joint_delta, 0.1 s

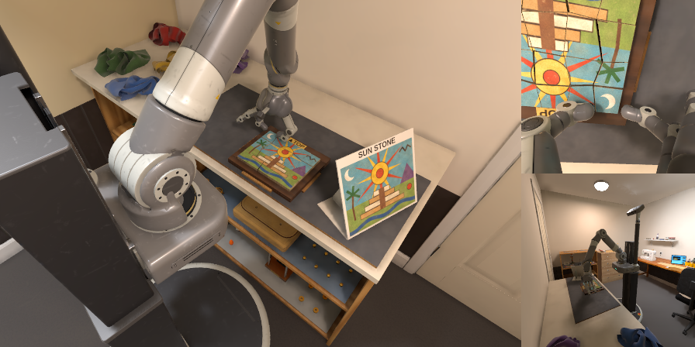R joints -2 39 21 111 -28 38 -80, 537 180 848, -1 5 -100, -23 97 5, 39, tips 0 -33 158, 30 121 160, 0 30 161, -30 116 164. Torso joints 764. Base. Camera -64 -411 1570, 46 49 -74, 75 -66 3

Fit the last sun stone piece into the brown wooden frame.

R517458519510508537477509t500497500i500503497m500504500r500505496 B500500500
